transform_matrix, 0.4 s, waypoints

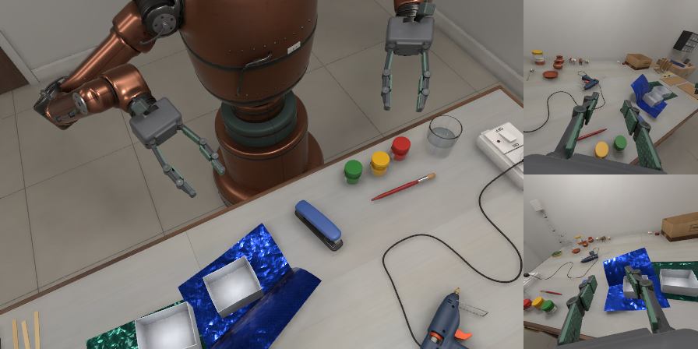R 545 -317 255, 88 28 -37, 31 -95 2, 64. L 585 141 272, 75 -53 -38, -58 -81 -2, 54. Camera 1037 -330 935, -54 15 -83, 42 90 -10
right matrix: 0.349 0.309 0.885 0.545 0.133 -0.951 0.279 -0.317 0.928 0.020 -0.373 0.255; gripper: 0.064
left matrix: 0.298 -0.584 0.755 0.585 -0.239 -0.811 -0.533 0.141 0.924 -0.021 -0.382 0.272; gripper: 0.054

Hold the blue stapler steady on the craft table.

right matrix: 0.535 0.268 0.801 0.548 0.149 -0.963 0.222 -0.228 0.831 0.001 -0.556 0.195
left matrix: 0.505 -0.471 0.723 0.612 -0.267 -0.882 -0.388 0.044 0.821 0.003 -0.571 0.235; gripper: 0.000
